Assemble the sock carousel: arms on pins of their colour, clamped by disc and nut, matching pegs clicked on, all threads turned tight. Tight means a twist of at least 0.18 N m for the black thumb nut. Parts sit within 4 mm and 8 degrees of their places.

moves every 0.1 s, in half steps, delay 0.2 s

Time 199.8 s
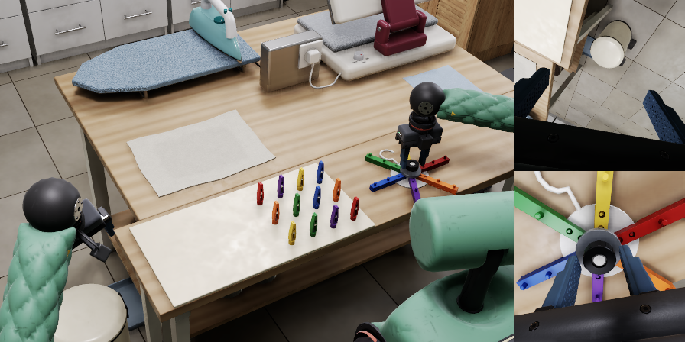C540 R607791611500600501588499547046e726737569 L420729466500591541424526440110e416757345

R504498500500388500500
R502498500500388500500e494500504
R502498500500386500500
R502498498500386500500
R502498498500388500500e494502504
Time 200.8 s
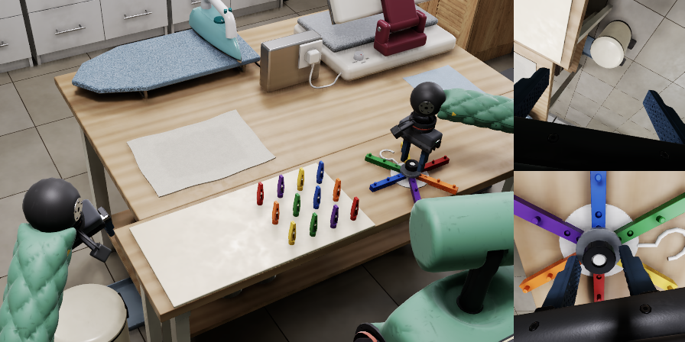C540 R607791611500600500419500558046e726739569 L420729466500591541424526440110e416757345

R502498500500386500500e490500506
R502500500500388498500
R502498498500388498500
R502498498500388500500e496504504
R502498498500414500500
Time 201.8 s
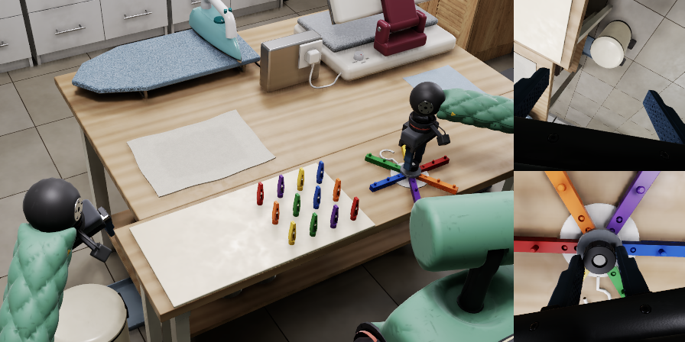C540 R607791611500600500430500429034e726740569 L420729466500591541424526440110e416757345

R504502500
R504510500
R504514500
R502514500500502500500
R502514500500530500500
R502514500500572500500
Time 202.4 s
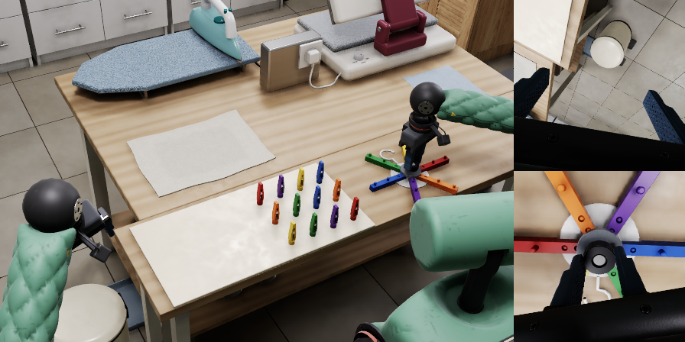C540 R607791611500600500430500429034e726740569 L420729465500591541424526440110e416757345

R502514500500602500500e494500504
R502514500500614502500e496498502
R502514500500614502500e496500502
R504514500500614500500e498502502
R502514498500612500500e494502504
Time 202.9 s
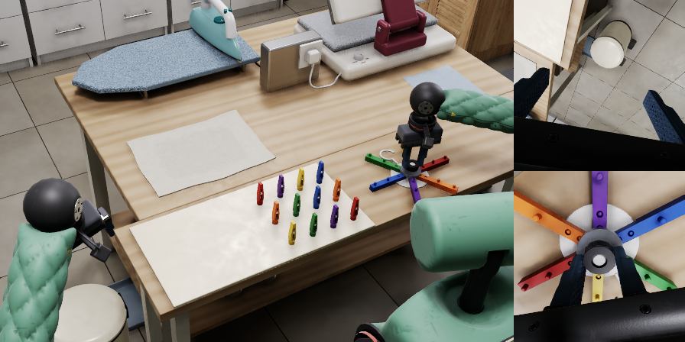C540 R607791611500600500400500495034e726740569 L420729466500591541424526440110e416757345

R502514500500616500500e494502504
R502514500500614502500e498504502
R502514500500612502500e498504502
R502514500500612502500e498502502
R502514500500614500500e494502504
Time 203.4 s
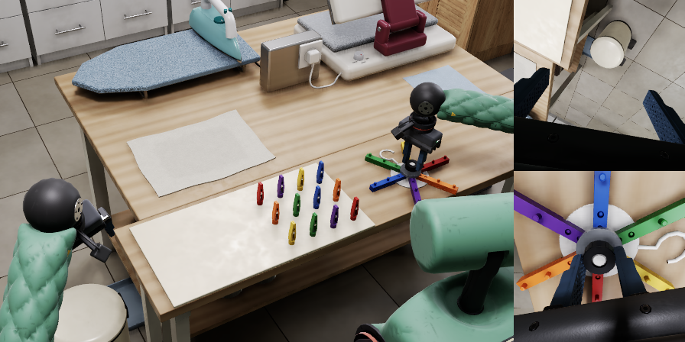C540 R607791611500600500443500582034e726739569 L420729466500591541424526440110e416757345

R502514500500616500500e494500504
R502512500500616500500e494502504
R502512500500614502500e498502502
R502512500500614500500e496504504
R502512500500614500500e494498504
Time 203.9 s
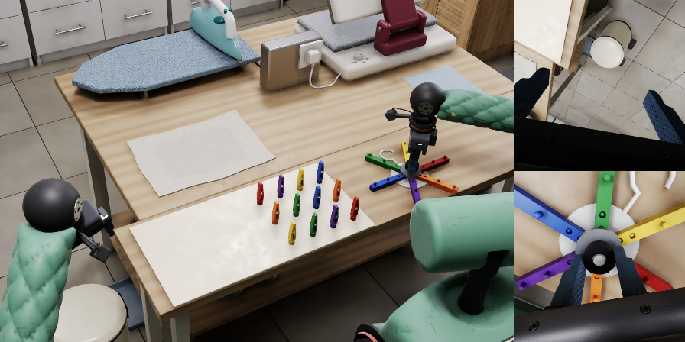C540 R607791611500600500531500595034e726738569 L420729466500591541424526440110e416757345

R502512500502612500500
R502512500502614500500
R504512500500614500500
R504512500500616500500e494498504
R504512500500616500500e494498504
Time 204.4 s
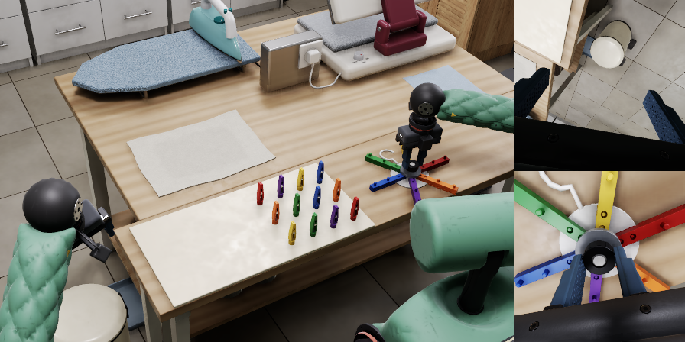C540 R607791611500600501597500524034e726738569 L420729466500591541424526440110e416757345

R502512500500614500500e496500504
R502512500500614500500e496500504
R502512500500616500500e494496504
R504512500500616502500
R504512500500600500500
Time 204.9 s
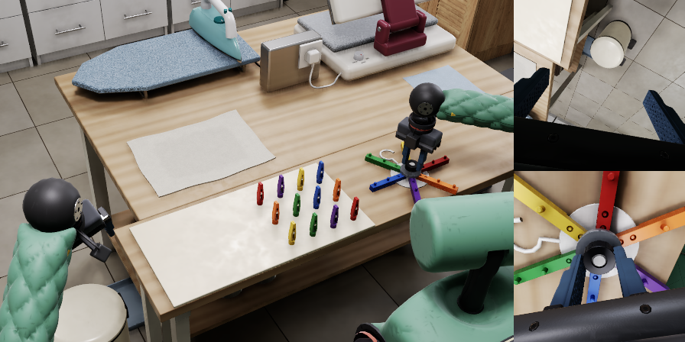C540 R607791611501600500563500422034e726736569 L420729466500591541424526440110e416757345

R504512500500560500500
hold
hold
R504504498
R504496498500500500512
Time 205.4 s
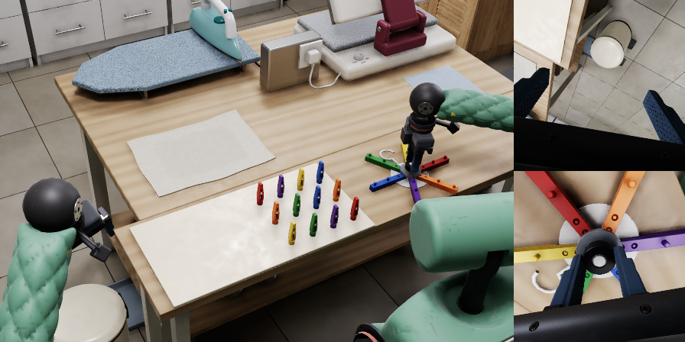C540 R607791611500600500511500401034e726737569 L420729466500591541424526440110e416757345

hold
R502494498
hold
R502496498500494500500
R502500500500456500500
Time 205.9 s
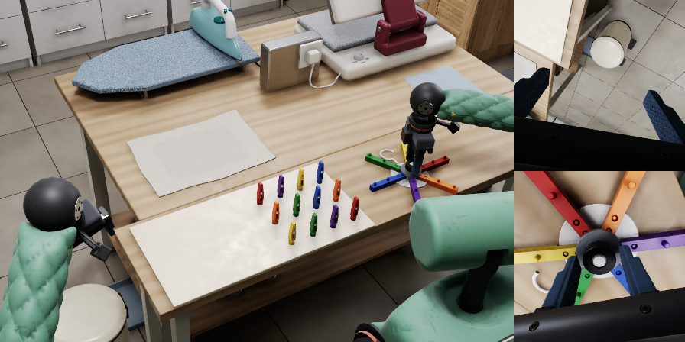C540 R607791611500600500511500401046e726737569 L420729466500591541424526440110e416757345

R502500500500414500500e496502504
R502500500500392500500
R502498500500388500500e494498504
R502498500500388500500
R502496498500386500500
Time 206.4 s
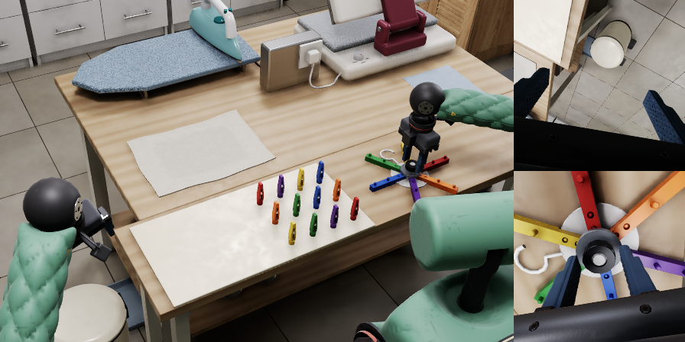C540 R607791611501600500566499425046e726737569 L420729466500591541424526440110e416757345

R502498498500388500500e496504504
R502500500500388500500
R502498500500388500500
R502500498500388500500e500506502
R502498498500386502500
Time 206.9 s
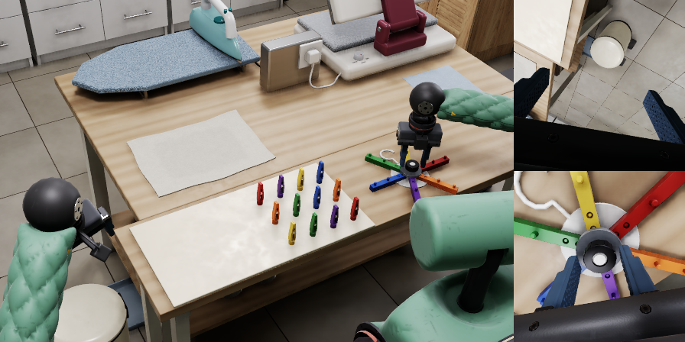C540 R607791611501600500600499507046e726737569 L420729466500591541424526440110e416757345

R504498500500386500500e498502502
R504498500500388500500
R502498500500388500500
R502498498500386500500e494500504
R502498498500386500500
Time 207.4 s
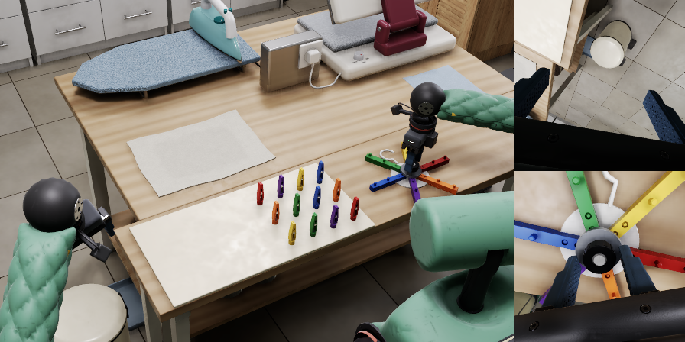C540 R607791611500600500546500589046e726739569 L420729466500591541424526440110e416757345

R502498500500388500500
R502500500500388500500
R502498500500386500500e496504504
R502498498500388500500
R502498498500386500500e494500504
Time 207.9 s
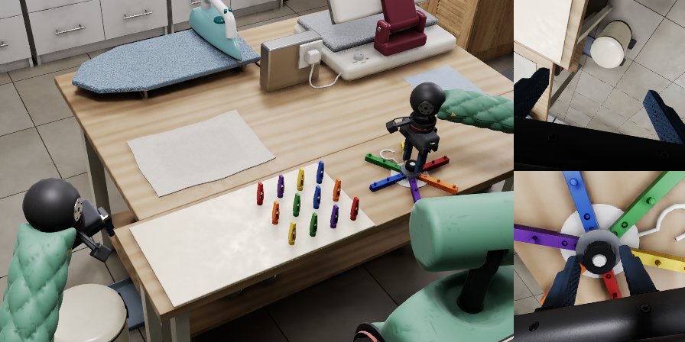C540 R607791611500600500440500580046e726740569 L420729466500591541424526440110e416757345

R504500498500388500500
R504498500500386500500
R502498500500386500500e496502504
R502498500500388500500
R502496500500390500500
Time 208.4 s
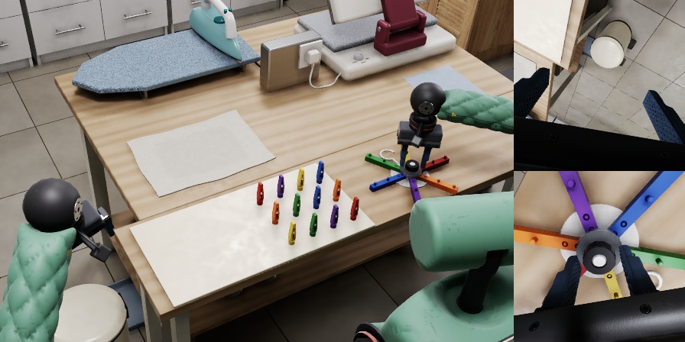C540 R607791611500600500400500500046e726741569 L420729466500591541424526440110e416757345

R502498498500416500500
R502498498500458500460
R502500498500490500460
R502498500500500500460
R502498500500500500465e494494504
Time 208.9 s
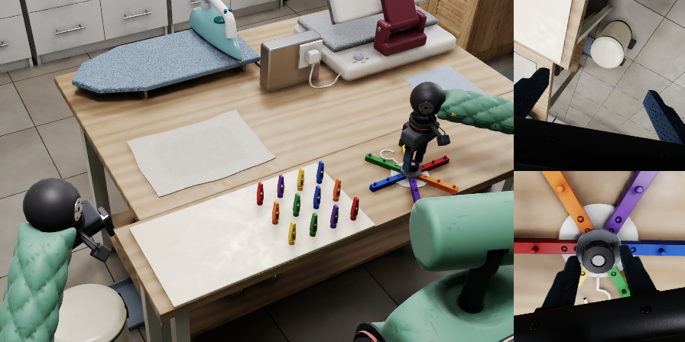C540 R607791611500600499430500429044e726742569 L420729466500591541424526440110e416757345

hold
R502504498
R502510500
R502514500
R502514500500502500500
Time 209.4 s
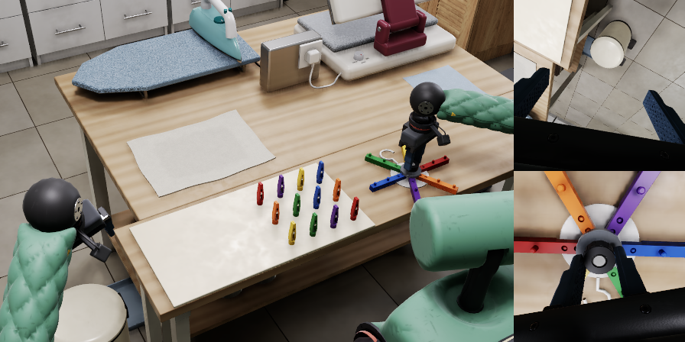C540 R607791611500600500430500429034e726741569 L420729466500591541424526440110e416757345

R502514500500530500500
R502514500500572500500
R502514500500602500500e494502504
R502514500500612500500e498498502
R502514500500612500500e498498502
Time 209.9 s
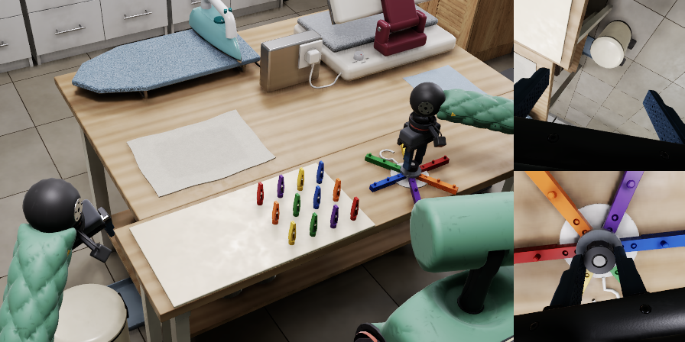C540 R607791611500600500415500448034e726741569 L420729466500591541424526440110e416757345

R504514500500616502500e500502500
R504514500500614502500e496504502
R504514500500616500500e494504504
R504514500500616500500e494504504
R502514500500616500500e494502504
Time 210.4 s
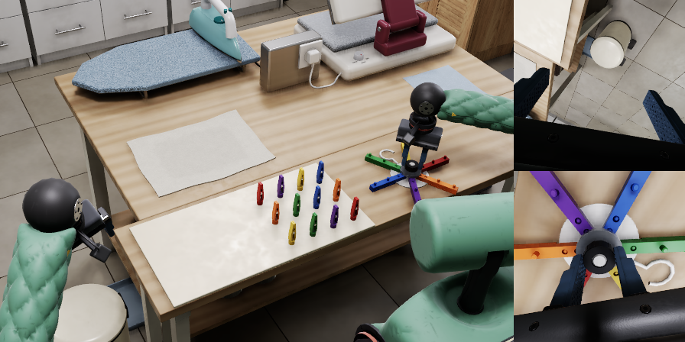C540 R607791611499600500410500543034e726740569 L420729466500591541424526440110e416757345

R504514500500616500500e498502502
R504514498500614500500e498502502
R504514498500616500500e498500502
R504514498500612500500
R504514498500614500500
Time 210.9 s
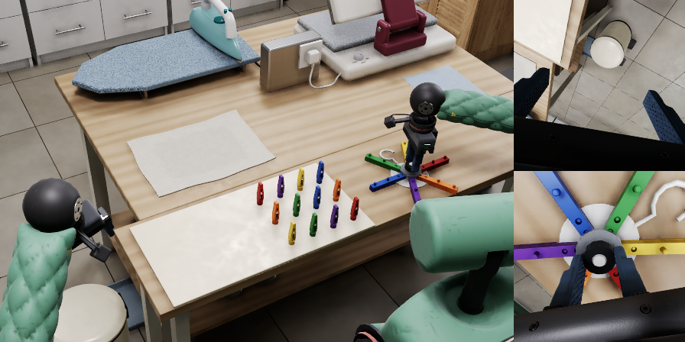C540 R607791611500600500501500600034e726739569 L420729466500591541424526440110e416757345

R504514498500616500500
R504514498500614500500e498498502
R504514498500614500500e492494504
R504514498500614500500e494500504
R504514498500616500500e496506504
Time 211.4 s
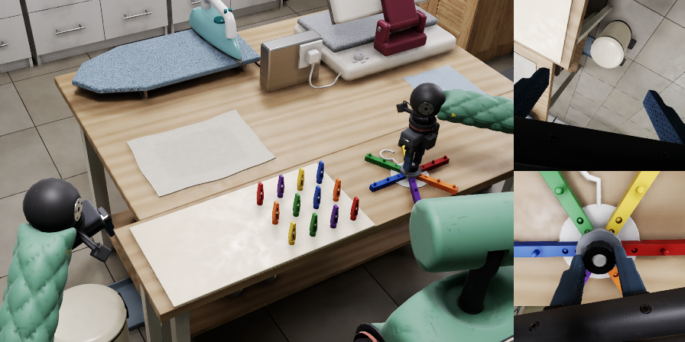C540 R607791611499600501585500552034e726738569 L420729466500591541424526440110e416757345

R504514498498616500500e496504504
R504514498498614500500e494498504
R504514498498612500500
R504512498500614500500
R504512498500614500500
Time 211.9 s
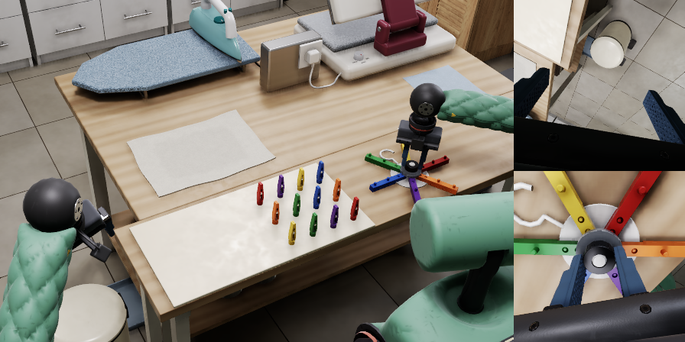C540 R607791611500600501593500463034e726738569 L420729466500591541424526440110e416757345

R504512498498616500500e494498504
R502512498498600500500
R502512498500562500500
hold
hold
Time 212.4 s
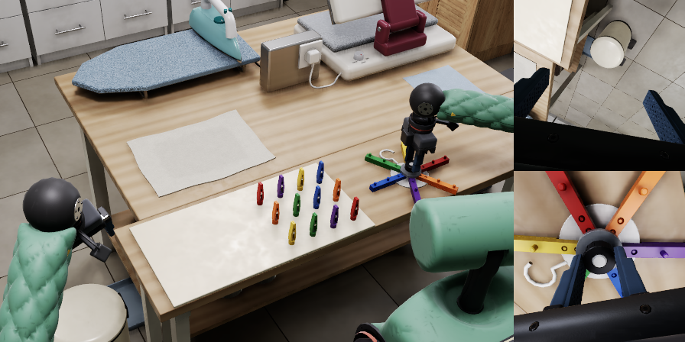C540 R607792611501600500515500401034e726737569 L420729466500591541424526440110e416757345

R504504498
R504496498500500500512
R504494498
R502494498
hold
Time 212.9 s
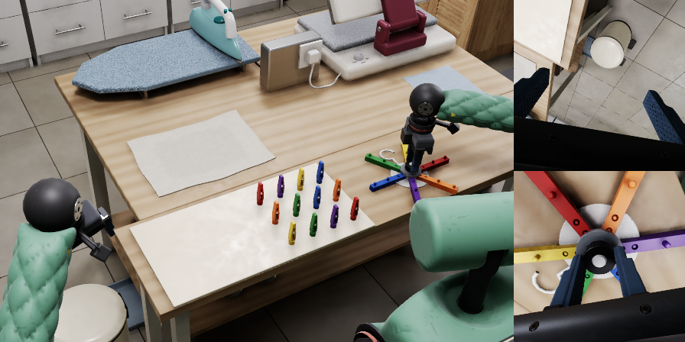C540 R607792611501600500511500401035e726737569 L420729466500591541424526440110e416757345

R502496498500494500500
R502498500500456500500
R502500500500414500500e494500504
R502502500500390500500
R502498498500388500500
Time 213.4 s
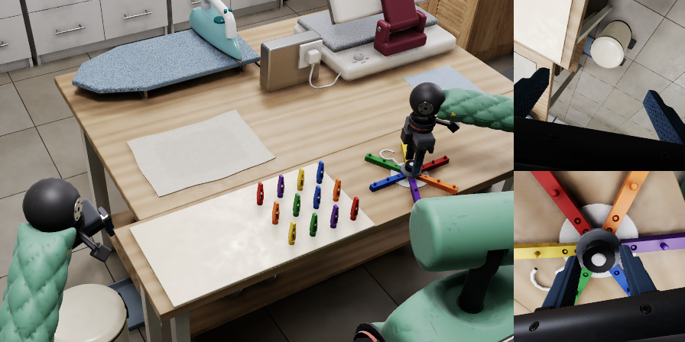C540 R607791611501600500523500403046e726737569 L420729466500591541424526440110e416757345

R502498498500388500500e494502504
R502498500500386500500
R502498500500386500500
R504500500500388500500
R504500500500388500500e494502504
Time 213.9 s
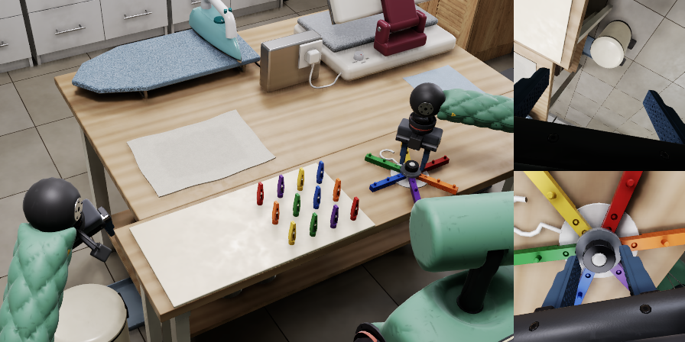C540 R607791611500600500595500468046e726738569 L420729466500591541424526440110e416757345

R502498498500388500500
R502496498500390500500
R502500498500386500500e494502504
R502500500500386500500
R502498500500386500500
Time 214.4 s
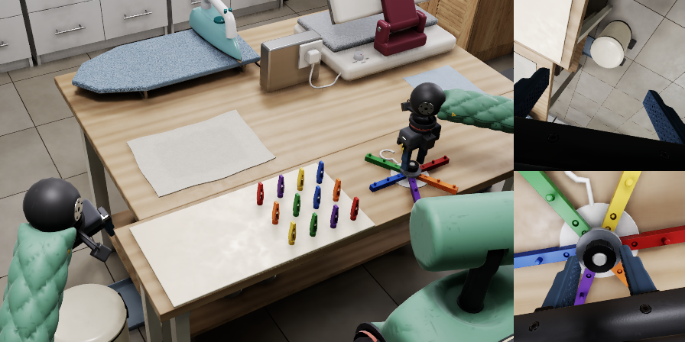C540 R607791611500600500571500571046e726739569 L420729466500591541424526440110e416757345

R502498500500386500500
R502498500500390500500e496502504
R502498498500390500500
R502498498500388500500
R504500498500384500500e494504504
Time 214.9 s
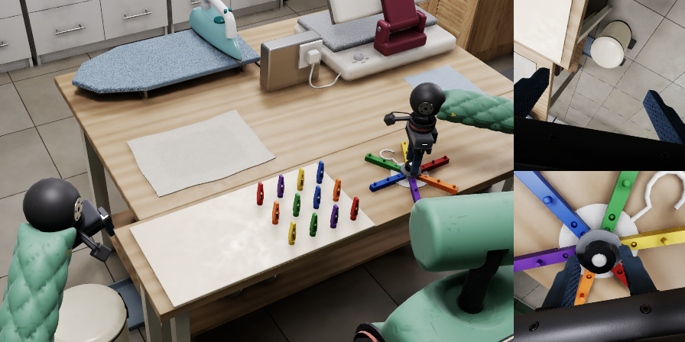C540 R607791611500600500486500599046e726740569 L420729466500591541424526440110e416757345

R504498500500386500500
R502496500500390500500
R502498500500388500500e496504504
R502498500500386500500
R502498498500386500500e494500504
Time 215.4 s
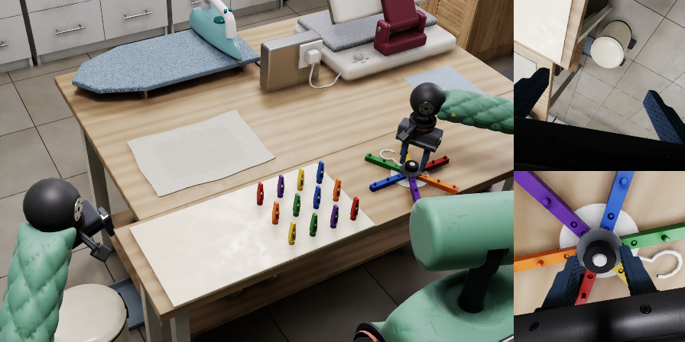C540 R607791611500600500405500531046e726741569 L420729466500591541424526440110e416757345

R502498498500388500500
R502498500500388500500
R502498500500414500500
R502500498500460500460
R502498498500490500460
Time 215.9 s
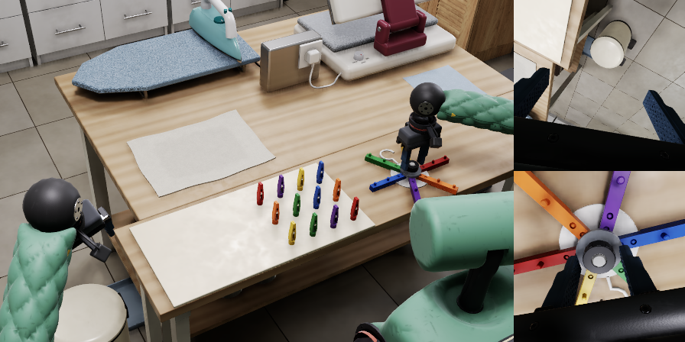C540 R607791611500600500423500436046e726742569 L420729466500591541424526440110e416757345

R502498500500500500460
R502498500500500500464e494494504
hold
R502502498
R502510498
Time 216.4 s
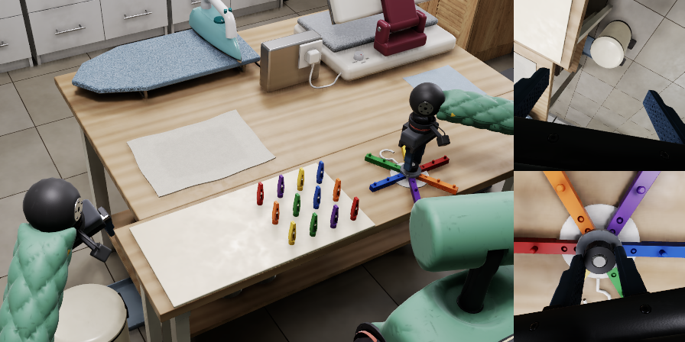C540 R607791611500600499430500429035e726742569 L420729466500591541424526440110e416757345

R504514498
hold
R504514500500528500500
R502514500500572500500
R502514500500604500500e494502504
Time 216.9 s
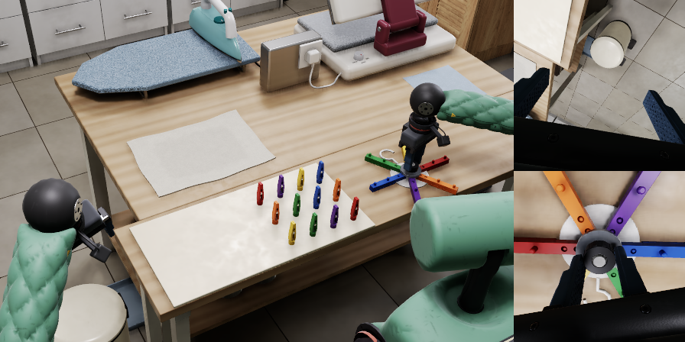C540 R607791611500600500430500429035e726741569 L420729465500591541424526440110e416757345

R502514500500614500500e494498504
R504514500500614500500e498500502
R504514500500616502500e496504502
R504514500500614502500e496504502
R504514500500612500500e498500502
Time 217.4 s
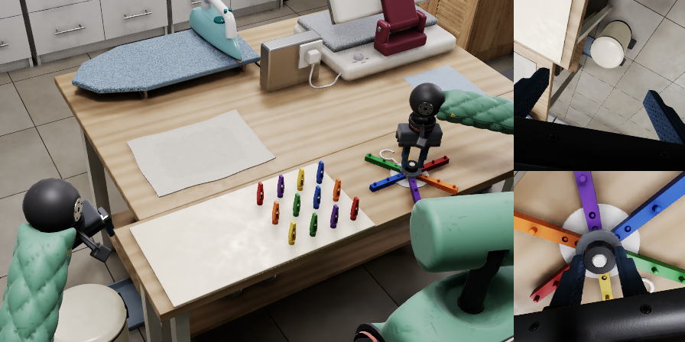C540 R607791611500600500400500505035e726741569 L420729466500591541424526440110e416756345

R504514500500614500500e494502504
R504514500500614500500e494504504
R504514500500614500500e494502504
R504514498500616502500e496502502
R504514498500614502500e496500502
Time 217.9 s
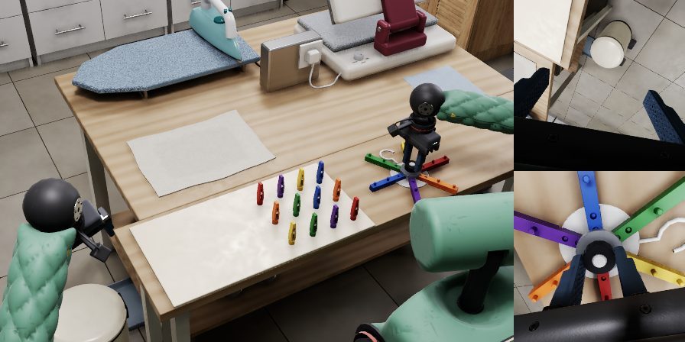C540 R607791611500600500451500587035e726740569 L420729466500591541424526440110e416757345

R504514498500616500500
R504514498500614500500
R504514498500614500500
R504514498498614500500e494500504
R504514498498612500500e494496504
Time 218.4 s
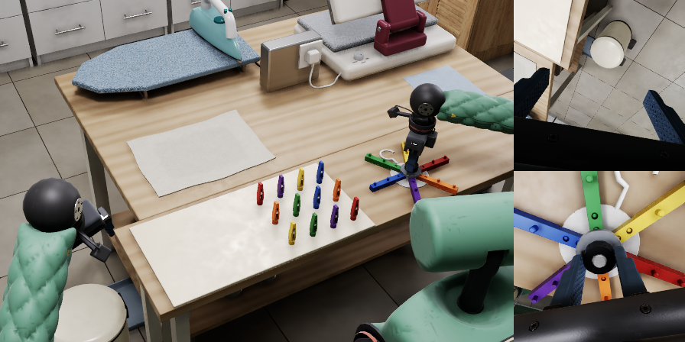C540 R607792611500600501550500587035e726740569 L420729466500591541424526440110e416757345

R504514498500616500500e494500504
R504514498500616500500e494500504
R504514498498612500500
R504514498498614500500
R504514498500614500500
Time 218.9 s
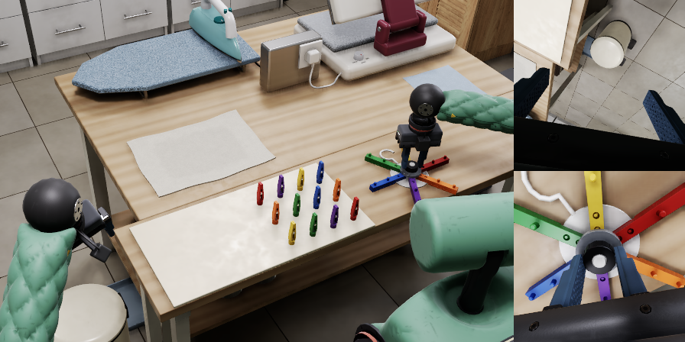C540 R607792611500600501600500493035e726738569 L420729466500591541424526440110e416757345

R504512498500614500500e494498504
R504512498500614502500e496496502
R502512498500616502500e498500502
R504512498500604500500e496506504
R504512498498560500500e496506504
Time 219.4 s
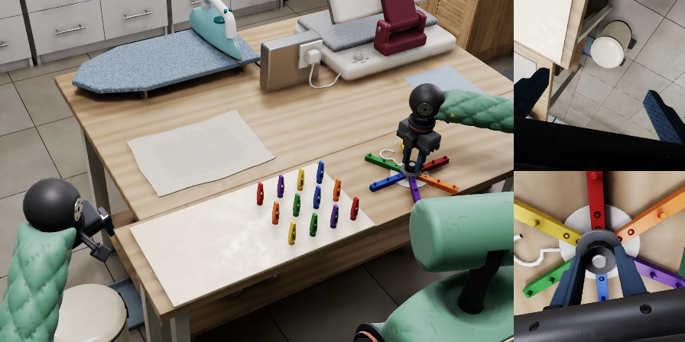C540 R607792611501600500555500417035e726738569 L420729466500591541424526440110e416757345

Re494502504
hold
hold
R502502498
R502494498500500500511
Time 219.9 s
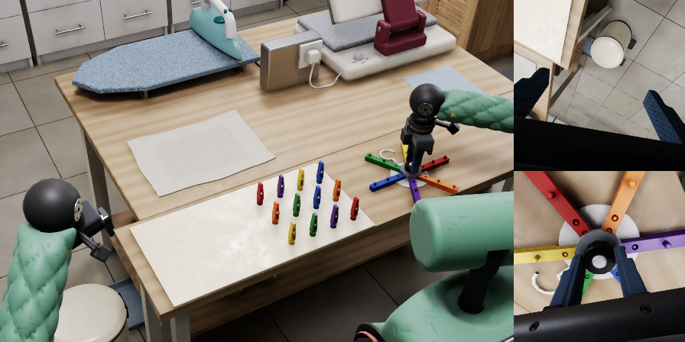C540 R607792611500600500511500401035e726738569 L420729466500591541424526440110e416757345

hold
R504492498
hold
R502498498500492500500
R502502500500454500500
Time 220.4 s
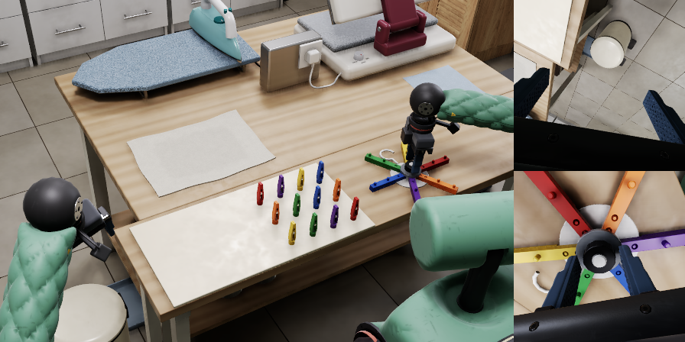C540 R607791611500600500511500401046e726737569 L420729466500591541424526440110e416757345

R502502500500412500500
R502500500500392500500e494500504
R502498498500388500500
R502496498500384500500
R502500498500384500500
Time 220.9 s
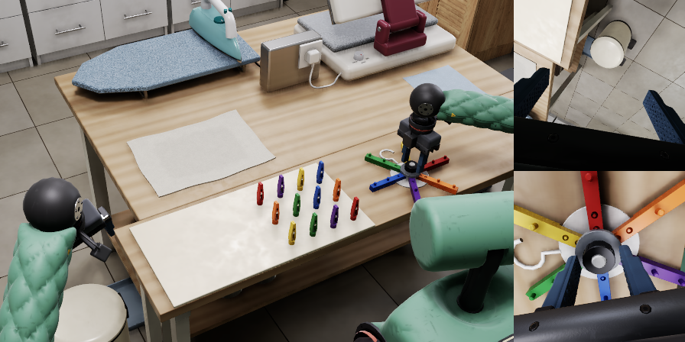C540 R607791611500600500567500426046e726738569 L420729466500591541424526440110e416757345

R502500500500384500500e494500504
R502498500500384500500
R502496500500384500500
R502498498500384500500
R504500500500384500500e494500504
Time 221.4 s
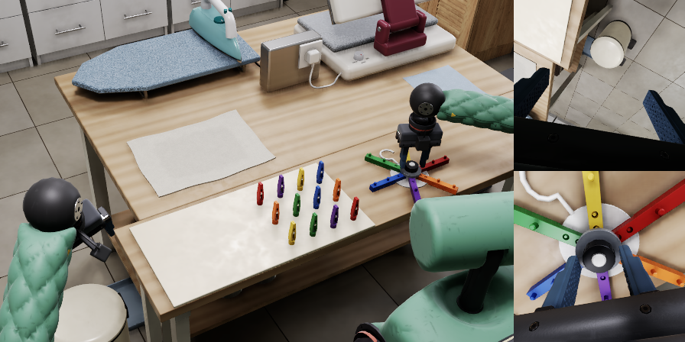C540 R607791611500600500595500531046e726739569 L420729466500591541424526440110e416757345

R504498500500386500500
R502498500500384500500
R502500498500384500500
R502498498500386500500e494502504
R502498500500386500500
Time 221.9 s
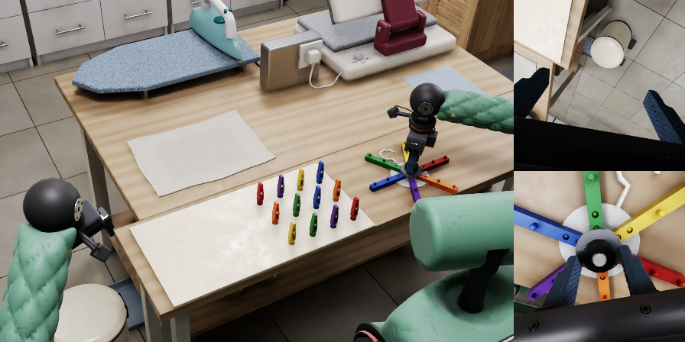C540 R607792611500600500519500598046e726740569 L420729466500591541424526440110e416757345

R502498500500386502500
R502498498500384500500e494500504
R504498498500386500500
R502496500500386500500
R502500500500382500500e496504504
